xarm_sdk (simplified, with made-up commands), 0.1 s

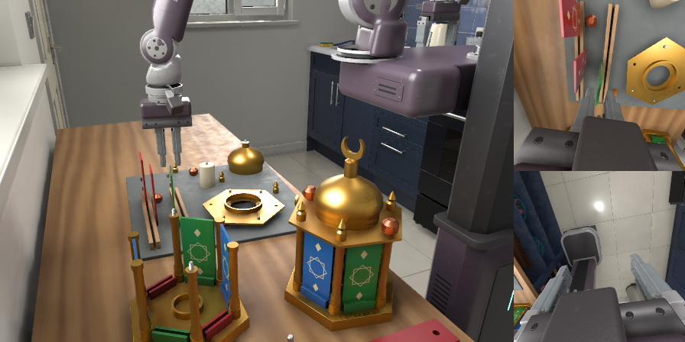R 330 -248 328, 0 0 -100, 0 -100 0, 94. L 201 548 156, 0 1 -100, -17 -98 -1, 18. Base. Camera -602 691 464, 85 -36 -39, -39 -92 0
right.set_servo_cartesian([329.9, -247.7, 328.1, 180.0, 0.1, 0.0])
right.set_gripper_position(850)
left.set_servo_cartesian([200.9, 548.4, 155.9, -179.7, 0.3, -10.1])
left.set_gripper_position(164)
base.move(0.0, 0.0, 0.0)

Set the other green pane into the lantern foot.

right.set_servo_cartesian([330.0, -247.6, 328.0, 180.0, 0.0, 0.0])
left.set_servo_cartesian([200.9, 548.8, 155.7, -179.6, 0.2, -10.0])
base.move(0.0, -0.1, 0.0)
